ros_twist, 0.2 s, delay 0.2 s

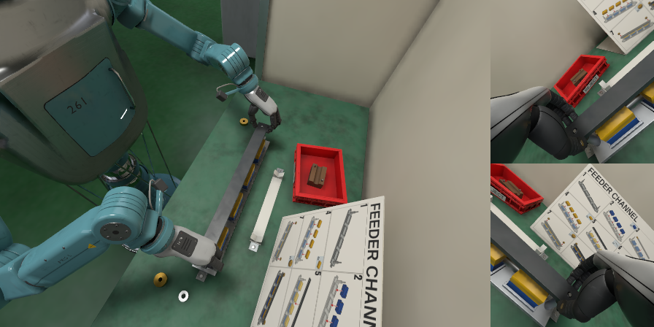R 528 -214 99, 0 0 -100, 100 1 0, 30, tips 15 25 124, 21 70 125, 4 70 125. L 529 213 98, 0 0 -100, -100 -1 0, 30, tips 15 -25 124, 21 -70 125, 4 -71 125. Base. Camera 642 -284 634, -18 53 -83, 94 35 3

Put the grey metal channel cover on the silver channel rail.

right_twist: {linear: {x: -0.002, y: 0.003, z: -0.025}, angular: {x: 0.00, y: 0.00, z: 0.00}}
right_gripper: {position: 0.016}
right_thumb: {thumb_x: 0.000, thumb_y: 0.000, thumb_z: 0.000}
right_index: {index_x: 0.000, index_y: 0.000, index_z: 0.000}
right_middle: {middle_x: 0.000, middle_y: 0.000, middle_z: 0.000}
left_twist: {linear: {x: 0.004, y: 0.000, z: -0.026}, angular: {x: 0.00, y: 0.00, z: 0.00}}
left_gripper: {position: 0.015}
left_thumb: {thumb_x: 0.000, thumb_y: 0.000, thumb_z: 0.000}
left_index: {index_x: 0.000, index_y: 0.000, index_z: 0.000}
left_middle: {middle_x: 0.000, middle_y: 0.000, middle_z: 0.000}
cmd_vel: {linear: {x: 0.000, y: 0.000}, angular: {z: 0.00}}
